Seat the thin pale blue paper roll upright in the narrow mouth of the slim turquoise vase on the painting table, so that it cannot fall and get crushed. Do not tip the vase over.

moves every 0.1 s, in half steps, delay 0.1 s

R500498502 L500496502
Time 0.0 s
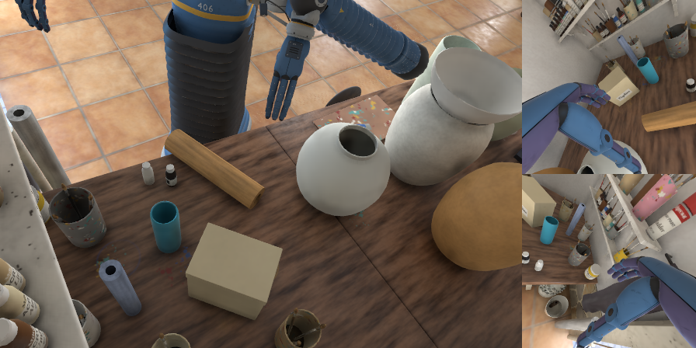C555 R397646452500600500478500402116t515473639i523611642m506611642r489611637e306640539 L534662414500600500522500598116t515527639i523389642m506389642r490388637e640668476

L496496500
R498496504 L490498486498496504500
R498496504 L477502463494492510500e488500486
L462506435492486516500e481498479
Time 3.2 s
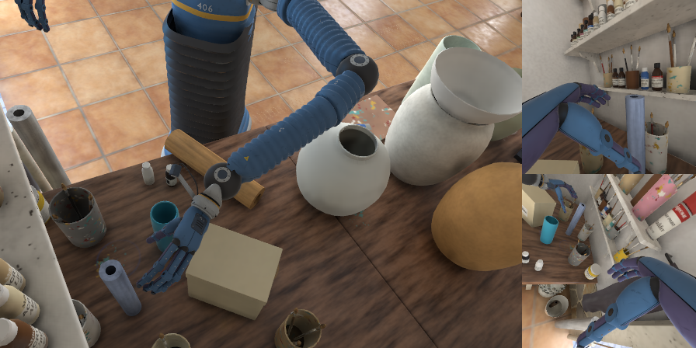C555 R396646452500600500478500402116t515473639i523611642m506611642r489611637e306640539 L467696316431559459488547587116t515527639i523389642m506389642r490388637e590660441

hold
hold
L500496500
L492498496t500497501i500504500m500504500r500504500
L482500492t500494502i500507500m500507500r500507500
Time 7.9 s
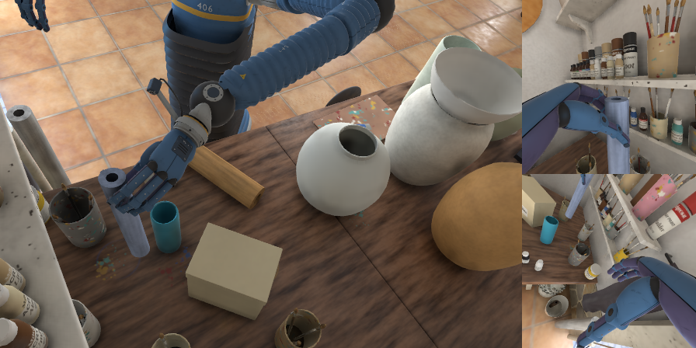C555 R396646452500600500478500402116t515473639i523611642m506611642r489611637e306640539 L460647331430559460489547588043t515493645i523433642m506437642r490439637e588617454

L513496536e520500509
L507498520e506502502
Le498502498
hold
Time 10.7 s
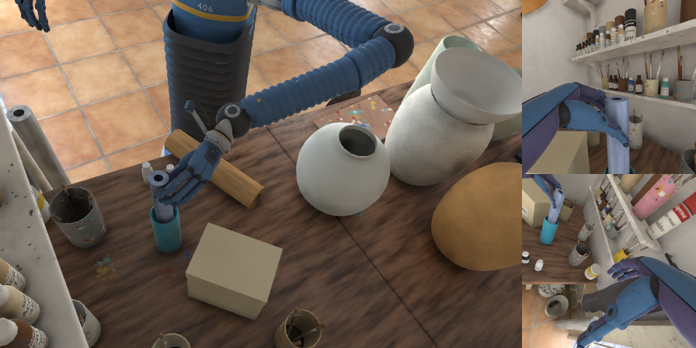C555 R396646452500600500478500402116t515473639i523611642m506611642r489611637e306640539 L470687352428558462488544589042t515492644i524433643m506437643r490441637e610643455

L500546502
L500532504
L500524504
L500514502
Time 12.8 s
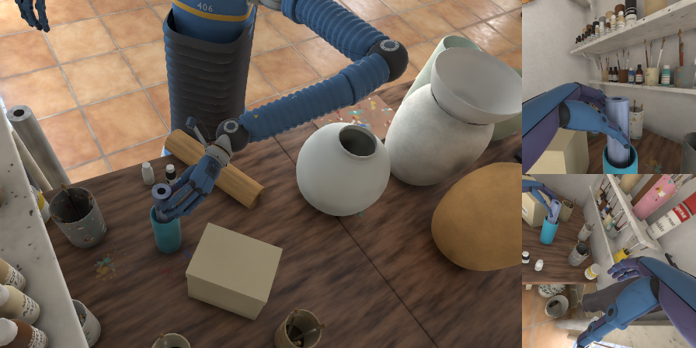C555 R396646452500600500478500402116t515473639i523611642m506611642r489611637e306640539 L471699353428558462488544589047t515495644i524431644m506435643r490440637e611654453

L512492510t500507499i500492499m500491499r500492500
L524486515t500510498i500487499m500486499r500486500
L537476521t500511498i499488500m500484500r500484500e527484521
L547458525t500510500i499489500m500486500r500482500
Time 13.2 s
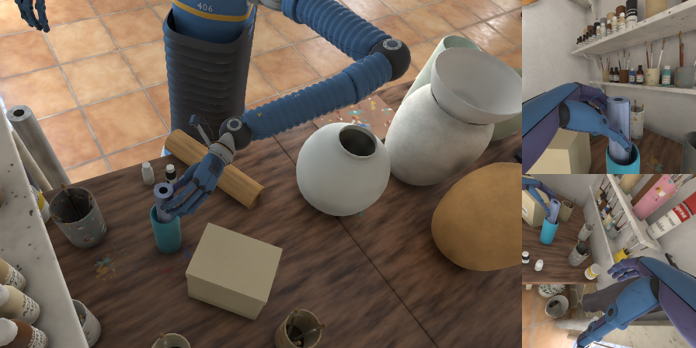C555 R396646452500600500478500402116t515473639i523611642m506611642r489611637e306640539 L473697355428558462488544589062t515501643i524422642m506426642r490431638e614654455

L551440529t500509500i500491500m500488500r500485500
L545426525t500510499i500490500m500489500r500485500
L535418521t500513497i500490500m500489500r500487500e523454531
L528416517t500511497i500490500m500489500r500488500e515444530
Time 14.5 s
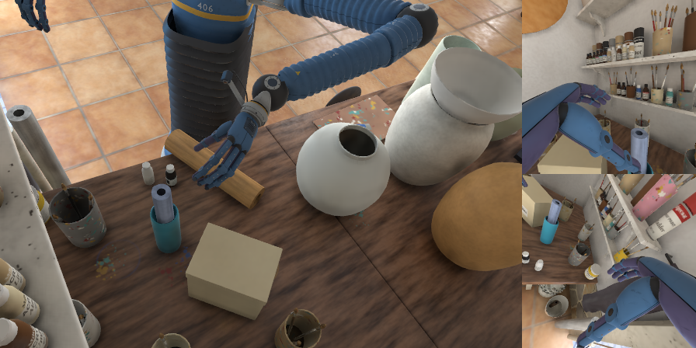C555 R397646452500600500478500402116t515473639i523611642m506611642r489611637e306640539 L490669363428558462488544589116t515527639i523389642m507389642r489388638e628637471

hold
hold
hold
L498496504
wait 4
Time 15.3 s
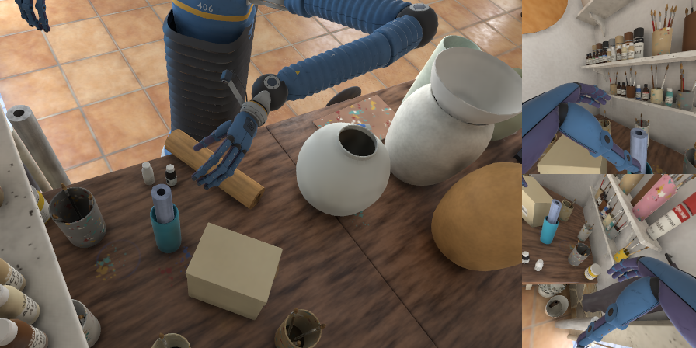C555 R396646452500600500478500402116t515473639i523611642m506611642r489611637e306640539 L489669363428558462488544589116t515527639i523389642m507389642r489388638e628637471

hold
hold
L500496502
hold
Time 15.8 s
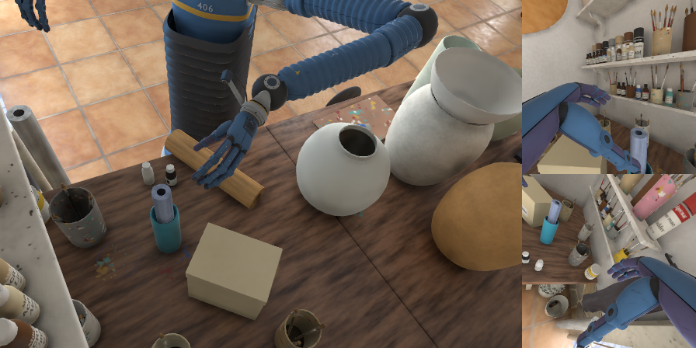C555 R396646452500600500478500402116t515473639i523611642m506611642r489611637e306640539 L489669363428558462488544589116t515527639i523389642m507389642r489388638e628637471

done
